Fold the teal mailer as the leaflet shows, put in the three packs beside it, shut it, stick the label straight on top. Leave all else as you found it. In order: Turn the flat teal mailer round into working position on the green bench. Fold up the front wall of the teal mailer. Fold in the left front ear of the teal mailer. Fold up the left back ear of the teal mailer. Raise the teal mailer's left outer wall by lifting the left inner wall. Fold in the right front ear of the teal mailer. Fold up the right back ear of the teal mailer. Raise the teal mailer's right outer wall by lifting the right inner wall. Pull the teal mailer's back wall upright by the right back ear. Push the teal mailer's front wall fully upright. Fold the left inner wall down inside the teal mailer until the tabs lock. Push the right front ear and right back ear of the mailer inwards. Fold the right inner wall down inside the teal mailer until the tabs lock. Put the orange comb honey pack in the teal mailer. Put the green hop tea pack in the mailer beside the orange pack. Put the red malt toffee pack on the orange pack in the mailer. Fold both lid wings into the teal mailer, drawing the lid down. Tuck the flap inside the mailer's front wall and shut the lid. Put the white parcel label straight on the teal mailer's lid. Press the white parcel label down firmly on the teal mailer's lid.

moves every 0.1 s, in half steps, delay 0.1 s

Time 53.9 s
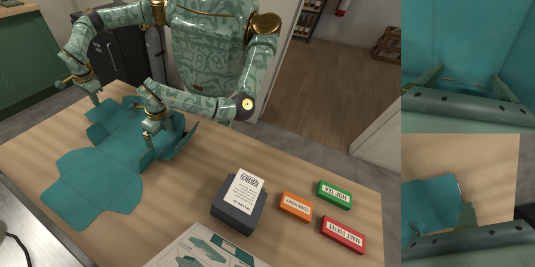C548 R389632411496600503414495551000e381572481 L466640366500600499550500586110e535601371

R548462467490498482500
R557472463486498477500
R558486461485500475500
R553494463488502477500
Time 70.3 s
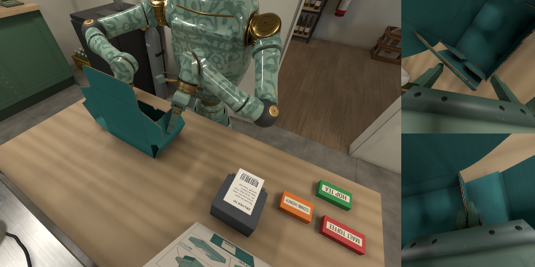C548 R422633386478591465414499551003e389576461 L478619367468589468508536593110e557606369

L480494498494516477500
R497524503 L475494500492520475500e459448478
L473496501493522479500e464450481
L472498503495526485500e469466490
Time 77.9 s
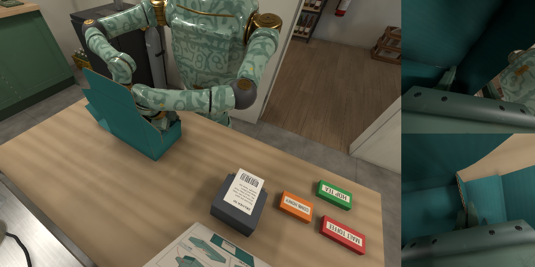C548 R424634385483593467413501549003e389576460 L479633380534586537511457590054e531583365

L511510490501496497500
L512502485499496496500
L509496484499496496500e506482494
L506504494504498499500
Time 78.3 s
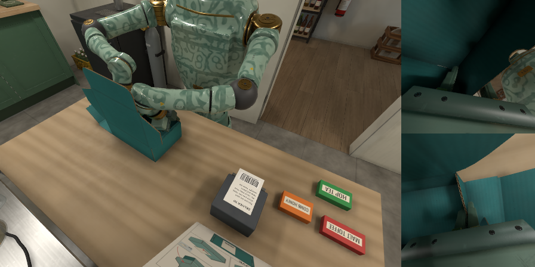C548 R424634385483593468413501549003e389576460 L480633378535588533510461592047e532583364

L503512503510498499500
L501520508516498497500
L502526512518500498497
L501526510516500499500
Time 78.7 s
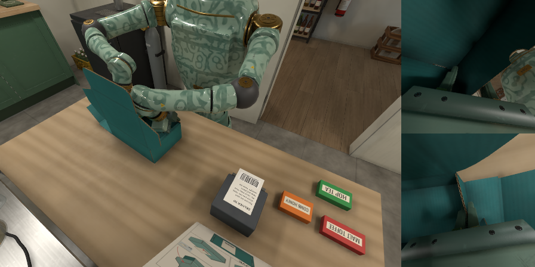C548 R424634385483593468413501549003e389576460 L480633377535586536509458590048e532581364

hold
L503524509
L503524509514500493508
hold
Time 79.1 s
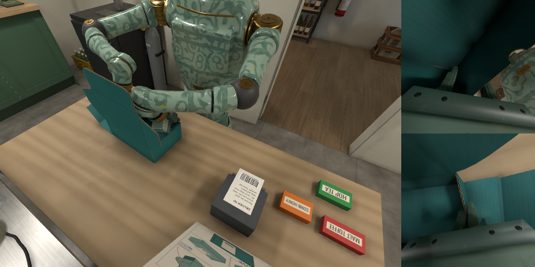C548 R424634385483593468413501549003e389576460 L480634378533587537510457590047e532582364

hold
R496502499503500501540 L505522509
R499494496503496501540 L507522508
R501484496505486502540
R499480498508474504540 L507520508
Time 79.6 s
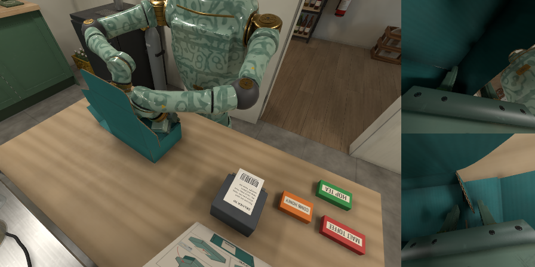C548 R424633385484593468411500546056e389576460 L480633378533587537510457590048e532582364

R496480501510466505524
R496480501512464504500
R497480499512466504500
R497480499510466505500
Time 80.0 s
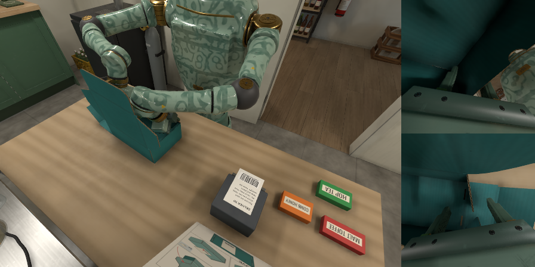C548 R424628386488595471403494522084e388573461 L480633378533587537510457590048e532582364

R498480501510466503500
R496480501510466503500
R496480501510466505500
R498480501510466505500
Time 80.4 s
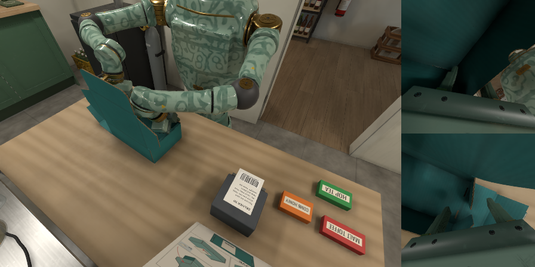C548 R423623386492596475401490495084e388571461 L480633378533587537510457590048e532582364

R497480499510464505500
R496480501510464505500 L509520507
R493484505511466502500
R491488505511466502500
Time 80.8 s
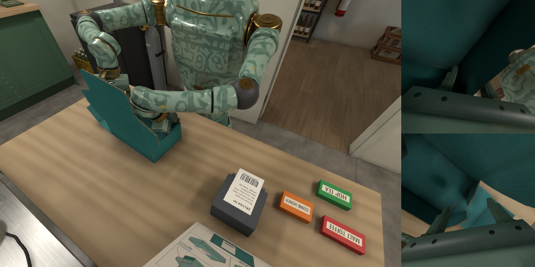C548 R423618387494598480406488468084e388568460 L480633378533587538510457590048e532582364

R492490507510466505500
R491490510510466505500
R487494511510466505500
R485496512510466505500
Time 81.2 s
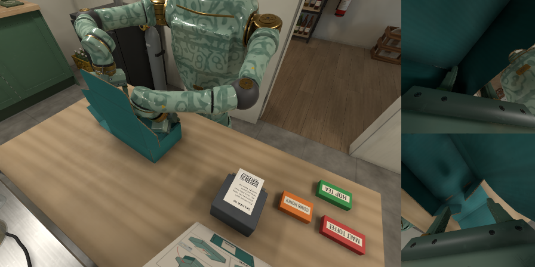C548 R421616389496599486418488443084e388567460 L480633378533586538510457590048e532582364

R486498513510466503500
R486502513510466503500
R487516511508472504500
R492532507506480504500
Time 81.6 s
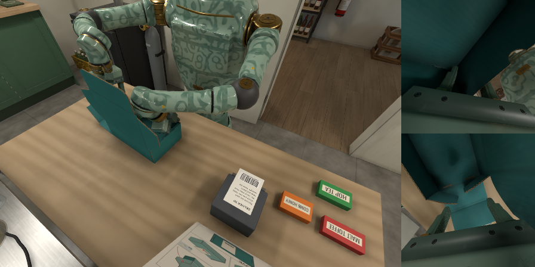C548 R417616392495599491436490424084e387567461 L480633378533586538510457590048e532582364

R504550499505488502500
R517556488
R535538473500500500500
R552514461
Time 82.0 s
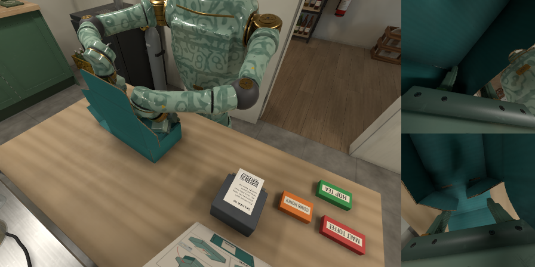C548 R419626391494600494442491419084e388573460 L480633378533586538510457590048e533582364

R561502456
R562500459
R566500475501500497500
R558500490
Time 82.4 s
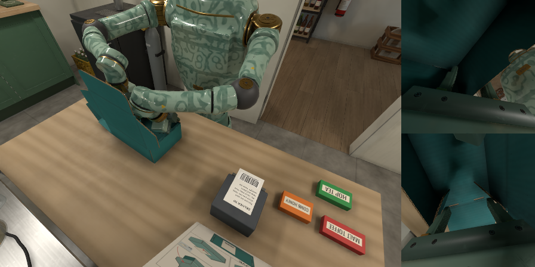C548 R432627384495600494442492419084e396573449 L480633378533586538510457590048e533582364

R527500486498500501500
R493498473495500504500
R477500464491500505500
R476496466493500505500
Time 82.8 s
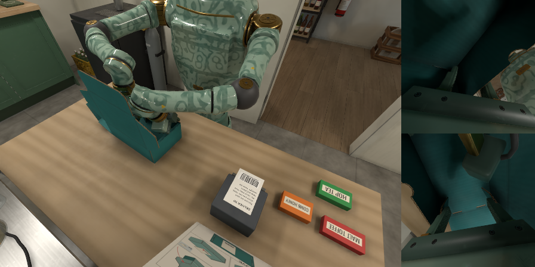C548 R436626380493599492442489419084e399573445 L480633378533586538510457590048e532582364

R485474486
R496448506501500497500
R501436516503500497500
R504442518505500496500 L509520507513500494500
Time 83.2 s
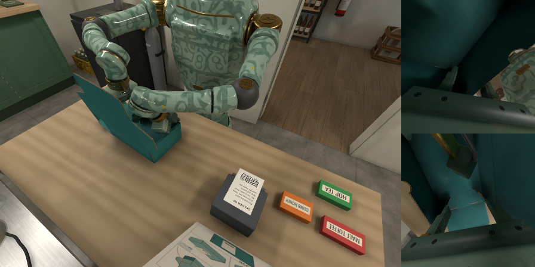C548 R434619378493599491442489419084e399569445 L480633378533586538510457590048e533582364

R501466508
R500490500
hold
hold
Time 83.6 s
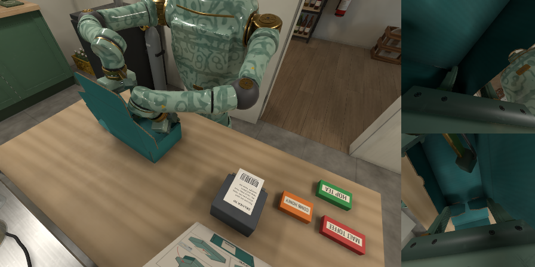C548 R434613380494600493442491419084e398564445 L480634378533587537510457590048e532582364

hold
hold
hold
R501500497
hold
